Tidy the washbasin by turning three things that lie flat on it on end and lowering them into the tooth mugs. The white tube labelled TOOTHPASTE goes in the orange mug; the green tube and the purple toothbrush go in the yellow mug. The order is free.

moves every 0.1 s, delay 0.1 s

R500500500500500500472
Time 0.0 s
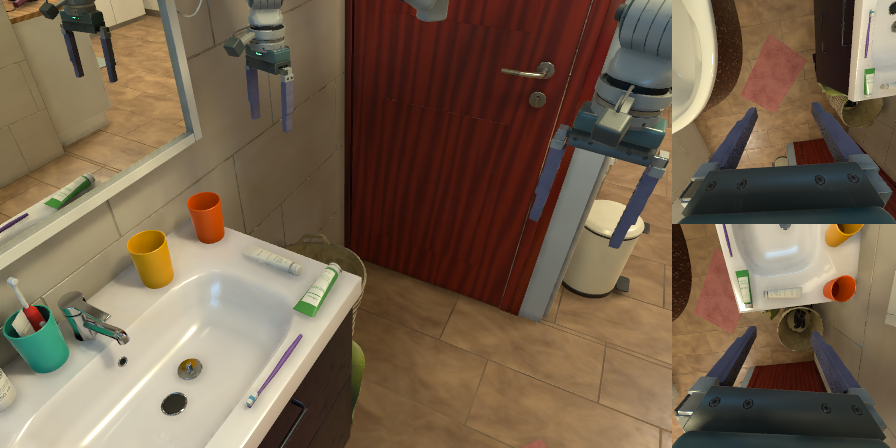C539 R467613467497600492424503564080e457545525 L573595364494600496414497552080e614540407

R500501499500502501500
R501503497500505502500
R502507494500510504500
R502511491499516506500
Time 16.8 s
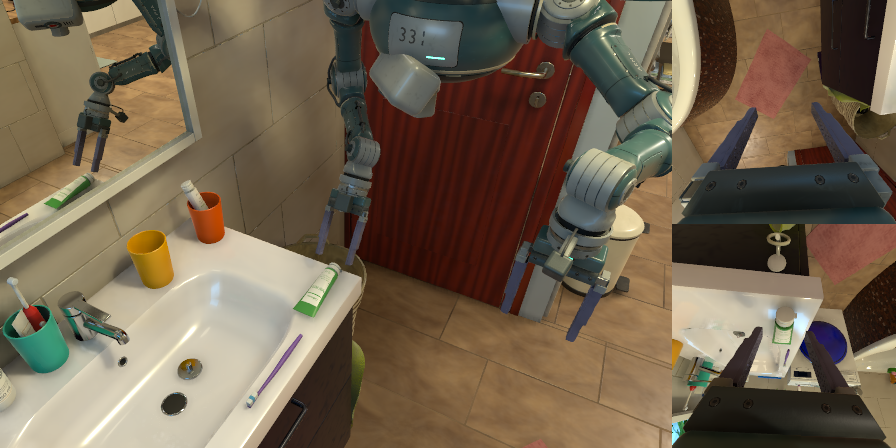C539 R497683444473582449589500454062e505614526 L572638364494600496414497552080e614583407

R496516493
R496520492500499500495
R497520493
R497515495500500500495
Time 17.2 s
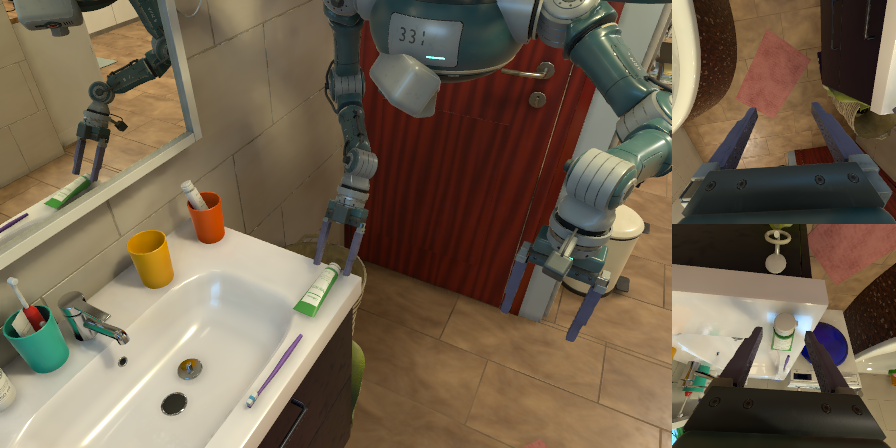C539 R496689441473582449589500454062e504616522 L572638364494600496414497552080e614583407

R498510497500500500495
R499506499
R500503500500500500495
R500501500500500500495
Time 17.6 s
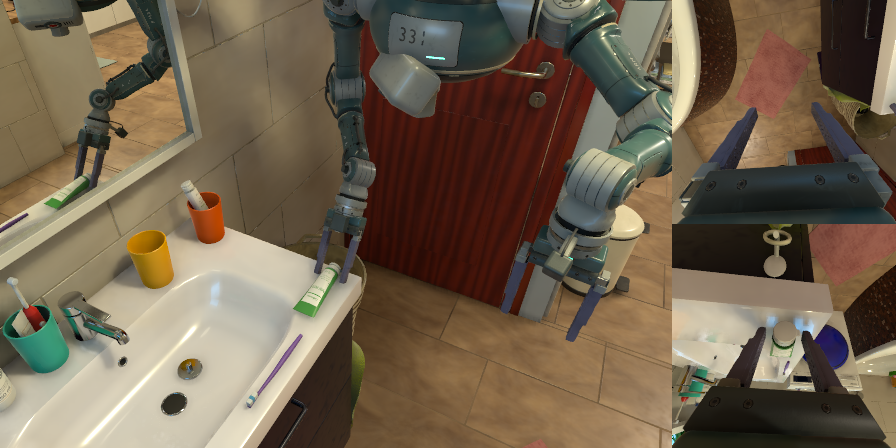C539 R495693440473582449589500454052e505617519 L572638364494600496414497552080e614583407

hold
R500500500500500500495
hold
R500500500500500500495
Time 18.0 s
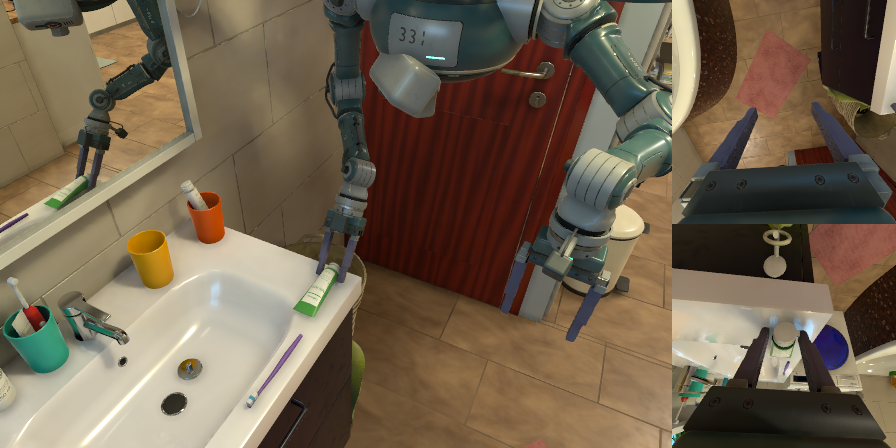C539 R495693440473582449589500454042e505617519 L572638364494600496414497552080e614583407

hold
R500500500500500500495
hold
R500500500500500500495
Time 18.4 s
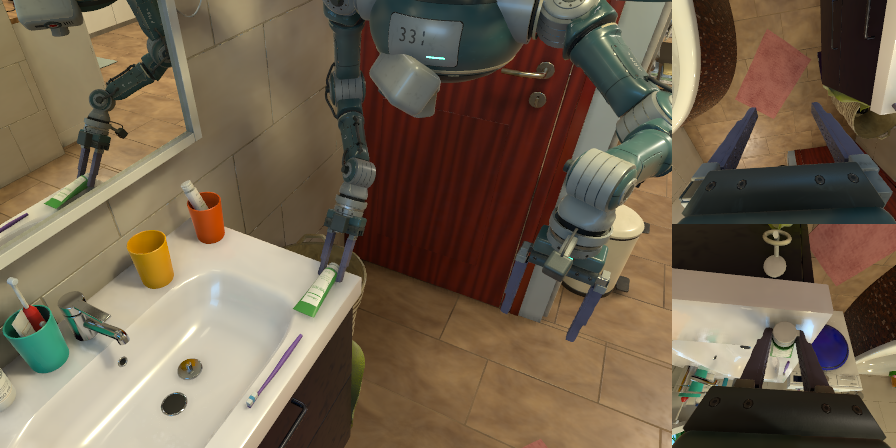C539 R495693440473582449589500454033e505617519 L572638364494600496414497552080e614583407

hold
R500500500500500500495
R500498500500500500504
R500494500
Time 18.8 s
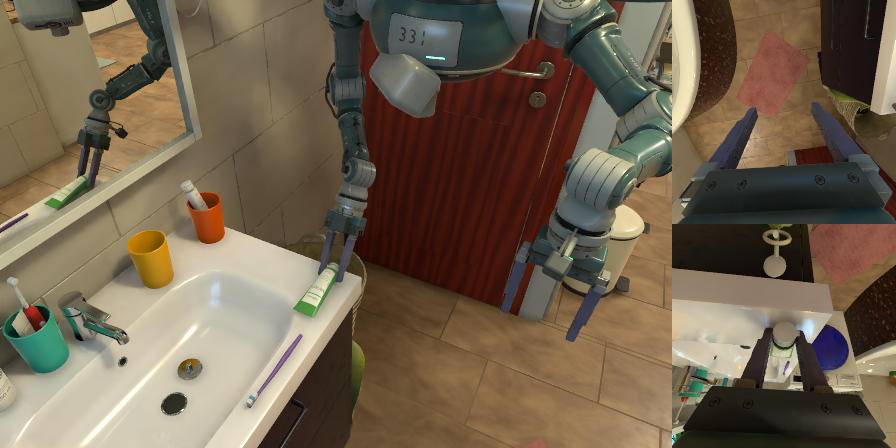C539 R495693440473582449589500454033e505617519 L572638364494600496414497552080e614583407

R497488500501499501500
R492482500502498502500
R483478501505496503500
R473475502508493505500
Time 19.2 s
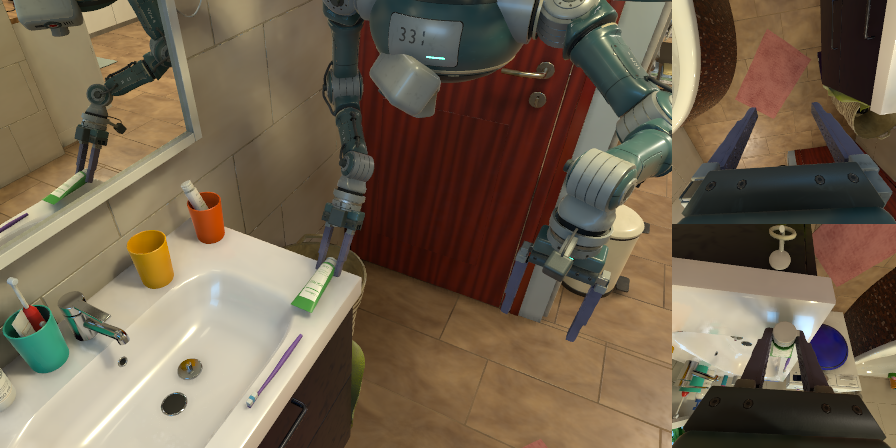C539 R494689440473582450589502455032e503616520 L573638364494600496414497552080e614583407

R464475502512489508500
R457477503515487510500
R451478503516486511500
R449478503516486510500
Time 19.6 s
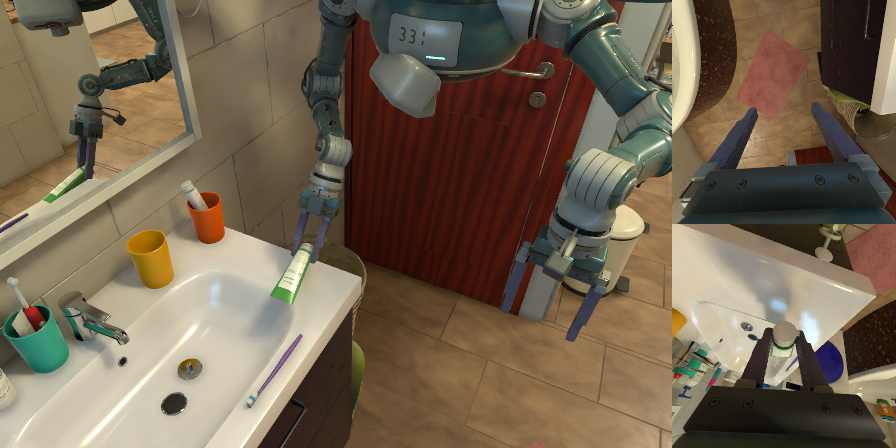C539 R481680441471587459594516469032e491615519 L573638364494600496414497552080e614583407

R450478503517485510500
R450478503517485511500
R451477503517486511500
R452475503517486511500
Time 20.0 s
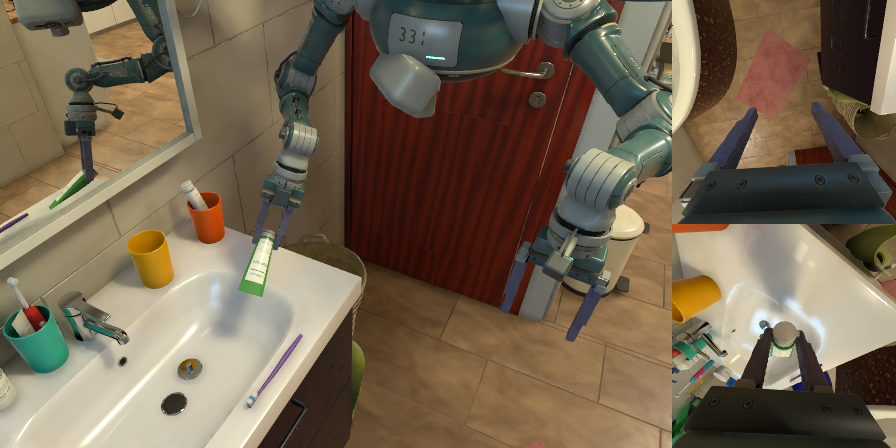C539 R461671442465590473594534494032e476610513 L572638364494600496414497552080e614583407

R455471503517485511500
R458468503517485512500
R462465502518485512500
R463462502518484512500
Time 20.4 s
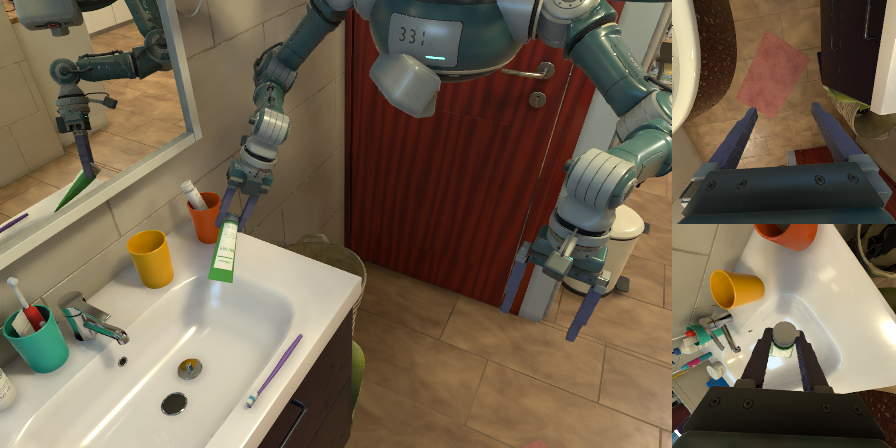C539 R441658444454588488584547526032e465604507 L572638364494600496414497552080e614583407

R464461501518484511500
R465460501518484512500
R466462501518484512500
R466463501519484512500
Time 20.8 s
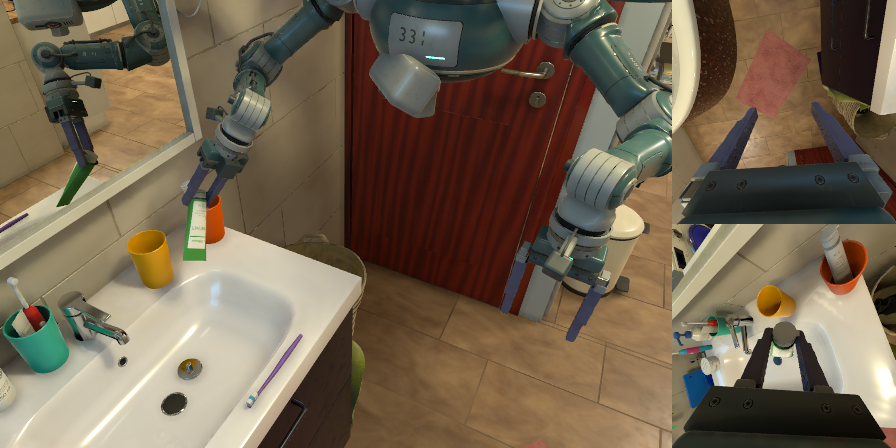C539 R427642444442582498567549555032e458597501 L573638364494600496414497552080e614583407

R468470500520483512500 L500500500
R472478499520483513500
R476489499520482513500
R480498498521481514500
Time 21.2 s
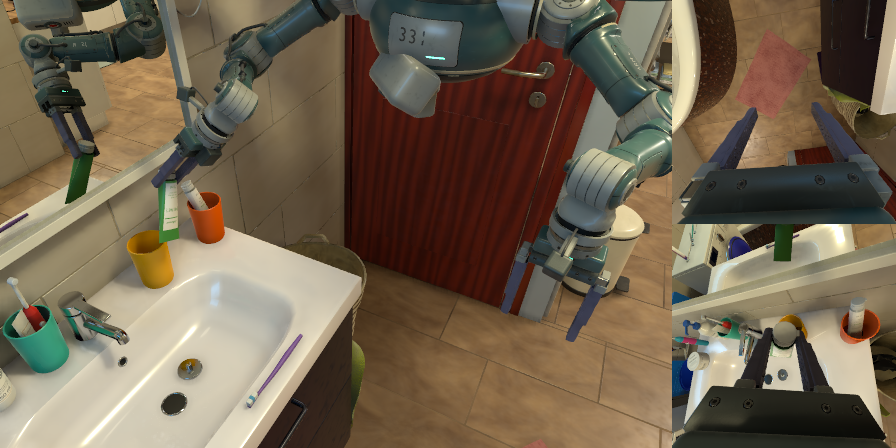C539 R415632444429570504544540580032e454590497 L573638364494600496414497552080e614583407

R482505498522480514500
R484508497522480514500
R485508497521482513500
R487507497518484511500
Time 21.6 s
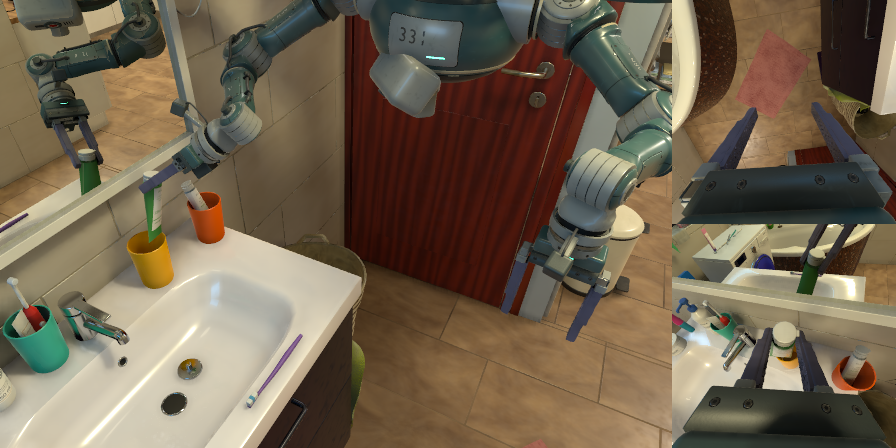C539 R407633443416554502514519597032e454590496 L573638364494600496414497552080e614583407

R490505497514487509500
R493503498510491506500
R496502499506495504500
hold
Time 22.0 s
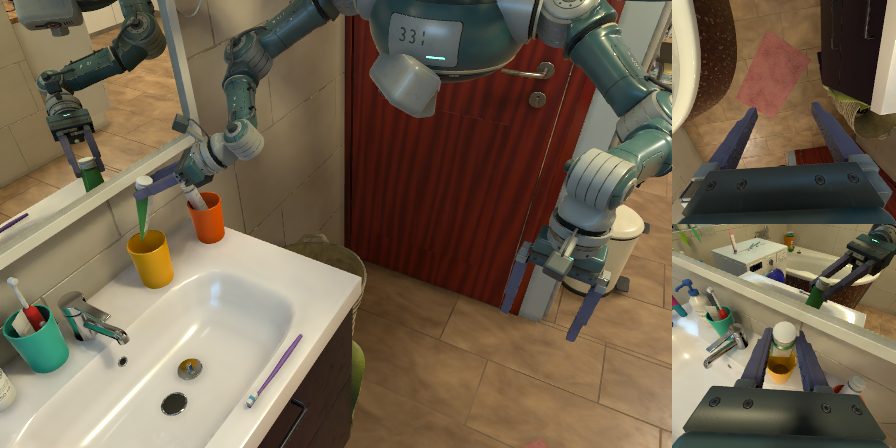C539 R404635442410544497497501600032e454590496 L573638364494600496414497552080e614583407

R500500500501499500500
hold
R500500500500500500500
hold
